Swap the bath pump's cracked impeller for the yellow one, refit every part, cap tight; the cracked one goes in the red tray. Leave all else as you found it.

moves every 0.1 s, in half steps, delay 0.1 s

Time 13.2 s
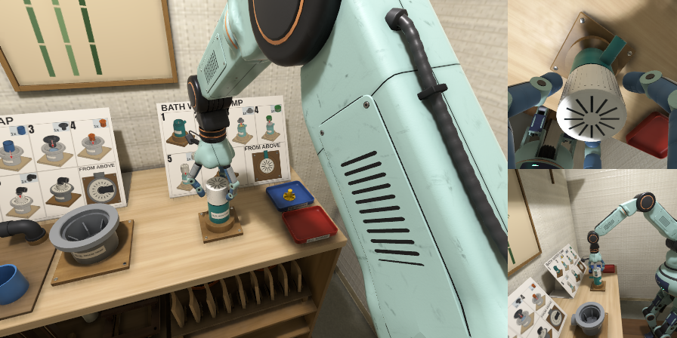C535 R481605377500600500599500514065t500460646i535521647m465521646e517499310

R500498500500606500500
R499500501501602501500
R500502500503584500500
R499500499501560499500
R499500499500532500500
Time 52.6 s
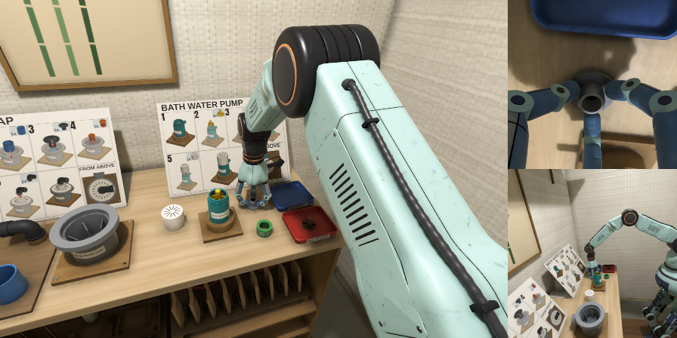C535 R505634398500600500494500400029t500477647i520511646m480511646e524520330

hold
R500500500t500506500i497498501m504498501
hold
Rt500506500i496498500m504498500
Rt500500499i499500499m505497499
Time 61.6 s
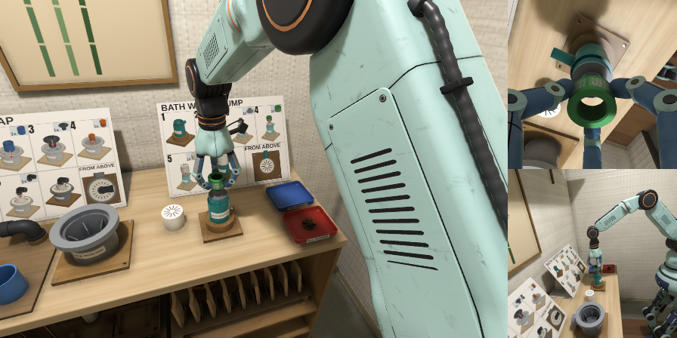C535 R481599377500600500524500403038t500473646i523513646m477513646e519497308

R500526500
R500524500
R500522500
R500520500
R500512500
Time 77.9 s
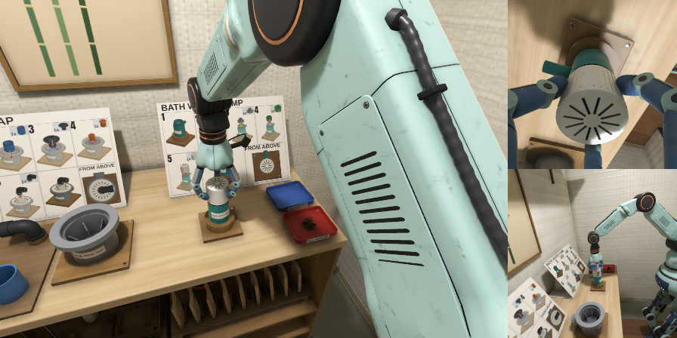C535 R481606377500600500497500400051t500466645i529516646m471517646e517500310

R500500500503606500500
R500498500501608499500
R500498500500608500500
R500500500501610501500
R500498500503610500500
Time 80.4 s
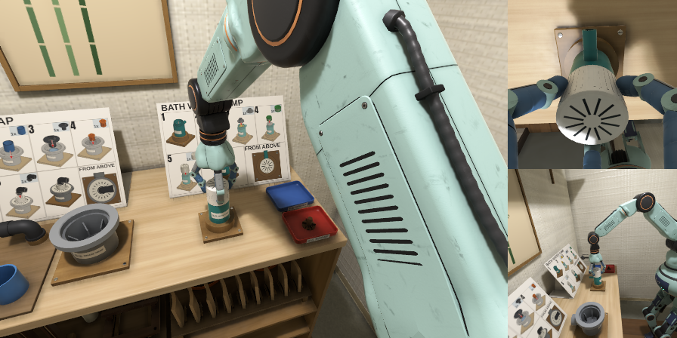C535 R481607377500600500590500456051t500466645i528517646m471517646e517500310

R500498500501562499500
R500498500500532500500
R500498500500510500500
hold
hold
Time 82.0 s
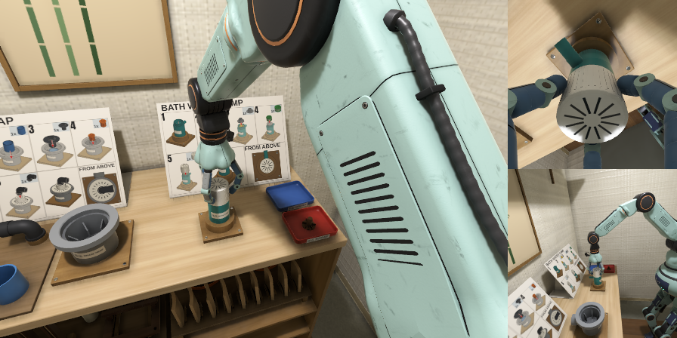C535 R481606377500600500567500426056t500464646i531518646m468518646e517500310

R500500500500456500500
R500502500500432500500i503501500m499501500
R500504500500414500500t500499500m498501500
R500504497499406499500t500498501
R500502497499402499500
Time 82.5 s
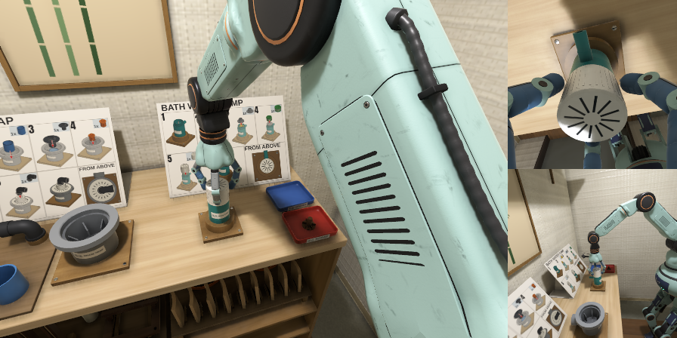C535 R481606377500600500597500475062t500461646i534520646m466520646e517500310

R500500500497404500500
R501500501497404500500
R501500501500406500500i501500500
R500500500500410500500
R499500499499428501500
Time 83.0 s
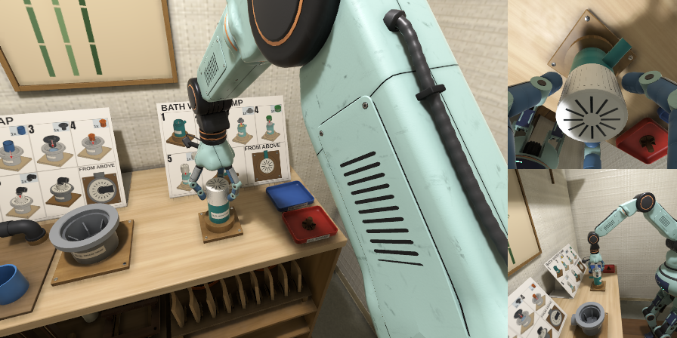C535 R482607377500600500580500560064t500460647i535520646m465520646e517500310

R500500500499448501500
R500500500500472500500
R500500500
hold
hold
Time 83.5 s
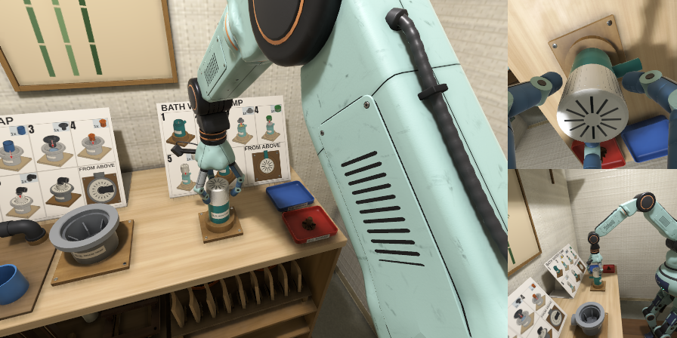C535 R481607377500600500556500583064t500460647i535520646m465520646e517500310

hold
hold
hold
R500502500
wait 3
Rt500505500i496498500m504498500
hold
Rt500505500i496498500m504498500
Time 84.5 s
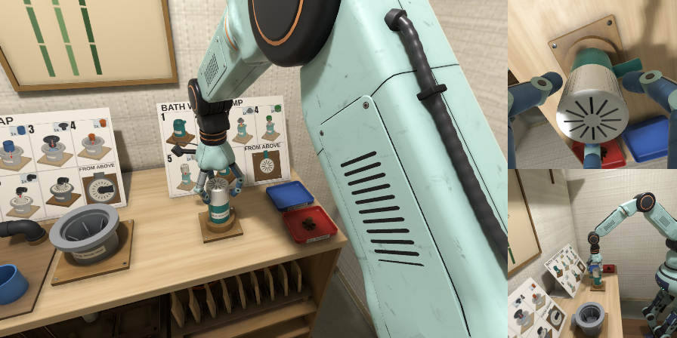C535 R482607377500600500556500583061t500462647i534519646m467519646e517500310

Rt500505500i496498500m504498500
Rt500500499i499500500m504498500
Rt500506498i493496498m507496498
Rt500520493i476486490m523487490
Rt500532486i463479479m536479479
R500498500500510500500t500535484i460477475m539477475
R500498500500530500500
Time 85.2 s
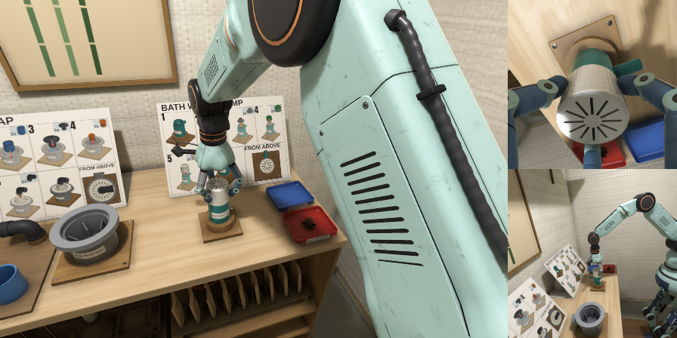C535 R481607377500600500559500581051t500467646i530517646m471517646e517500310

R500498500500552500500t500533484
R500498500500574500500
R500498500501588499500
R500498500501592499500
R500498500501590501500
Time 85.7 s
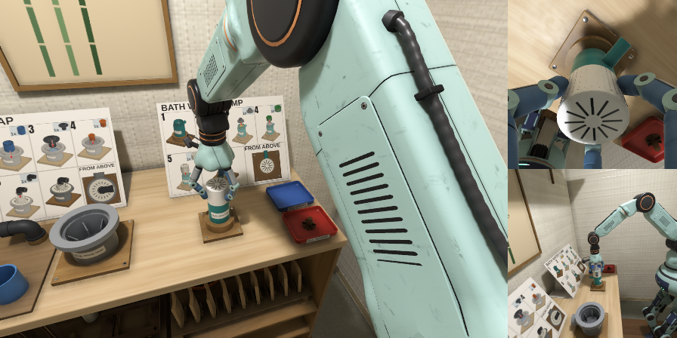C535 R481607377500600500597500525051t500467646i530517646m472518646e517500310

R501498501501590501500
R501498501500578500500
R501498501501558499500i459479475m536475476
R501498501501540499500i456483474m532471476
R501498501500518500500i454487475m530466477
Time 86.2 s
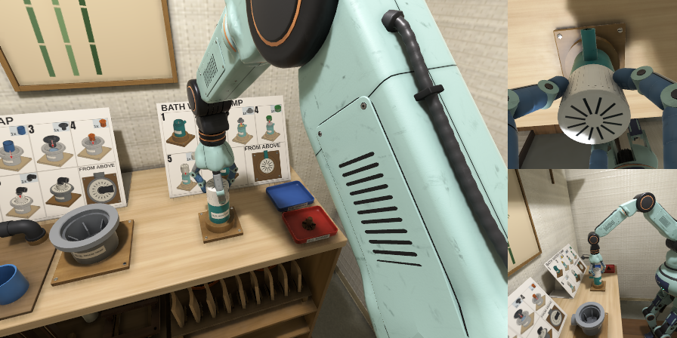C535 R481607377500600500593500464051t500467645i534509645m478525645e517500310

Rt500532485i454490475m528464476
Ri453491475m528462476
Ri453492475m528461475
Rt500517494i473495490m520481489
Rt500501500i500499500m501500500
R501496501t500498500i502501500m499501500
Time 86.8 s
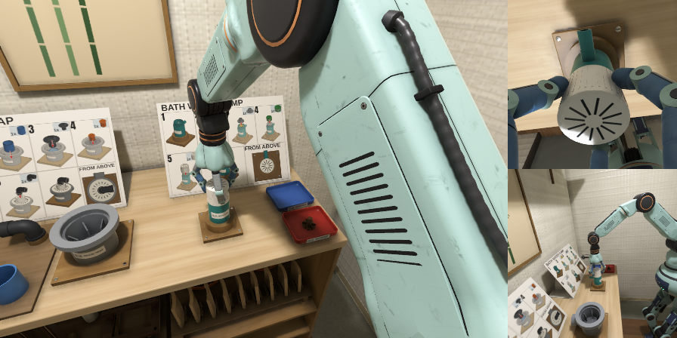C535 R481607377500600500593500464053t500466646i534509646m477526645e517500310

R501494501t500496500i503502500m496501500
R503484500t500490500i507508500m489502500
R501464499t500475500i516516500m475507500
R501444496504498501500t500480501i514516501m477504501
R504428487510494504500t500488500i509512500m484502500
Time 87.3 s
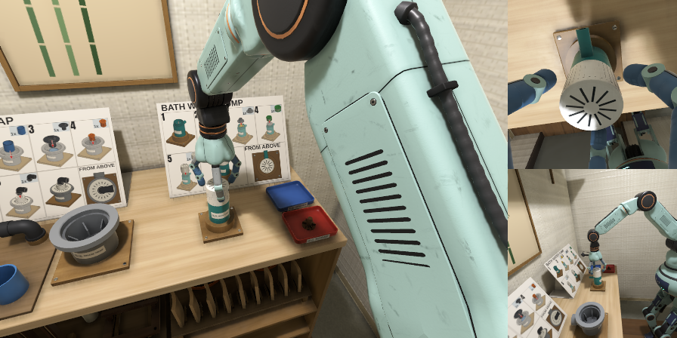C535 R482600377500600501593501463092t500444647i547523647m456531646e519497307

R512424473521486510500i503506500m494499500
R522432457536474515500m498499500
R528440446545468517500
R529448442551466516500m500499500
R528458443554466514500
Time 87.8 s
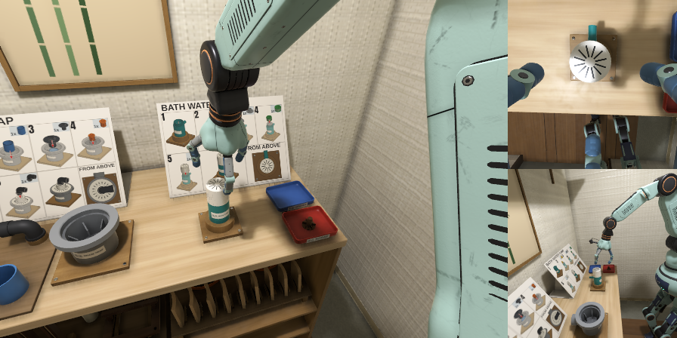C535 R487581367482592534597522490100t500442646i550528647m450530646e533479279

R526464445554468511500
R524472450548474508500
R519480463538482504500
R511490480524490501500
R501498493
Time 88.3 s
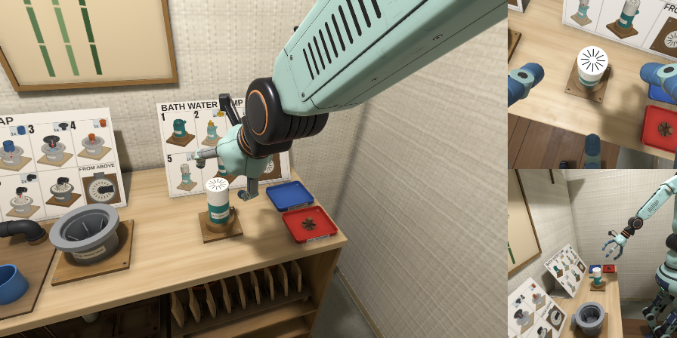C535 R493573356467571562595526520100t500442646i550528647m450529646e545474257

hold
hold
R500500500500500500500
hold
hold
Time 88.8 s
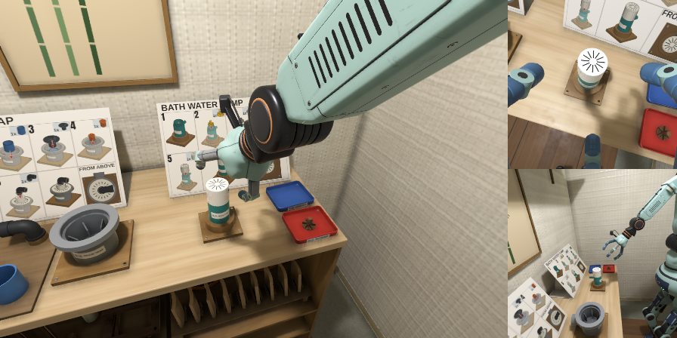C535 R493573356467571562594526520100t500442646i550528647m450529646e545474257

hold
hold
hold
hold
hold
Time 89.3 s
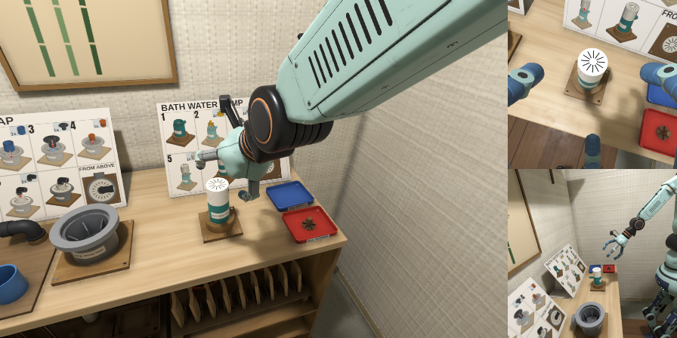C535 R493573356467571562594526520100t500442646i550528647m450529646e545474257

done
